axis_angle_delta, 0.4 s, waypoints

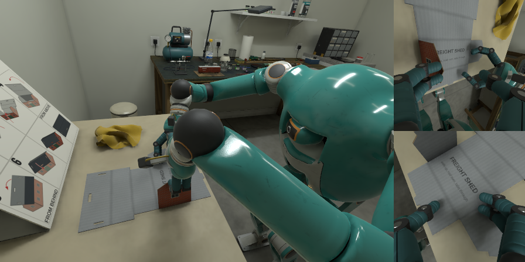R 556 -76 826, 23 60 -77, 88 -46 -9, 65, tips 0 -42 142, 12 41 143, -12 40 143. L 585 31 905, 0 -59 -81, 1 -81 59, 62, tips 0 42 141, 12 -37 142, -12 -36 142. Base. Camera 672 380 1245, -32 -78 -54, -94 32 9

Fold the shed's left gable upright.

right position: 0.0 0.0 -0.8; rotation: 0.18 0.98 0.06 1.3; gripper: 7.0; thumb: 0.0 0.0 0.0; index: 0.0 0.1 0.1; middle: 0.0 0.9 0.2
left position: 0.2 -4.0 -2.8; rotation: -1.00 -0.03 -0.01 5.6; gripper: 6.6; thumb: 0.0 0.0 0.0; index: 0.0 -0.3 0.0; middle: 0.0 -0.5 0.0
base: 0.0 0.0 0.0
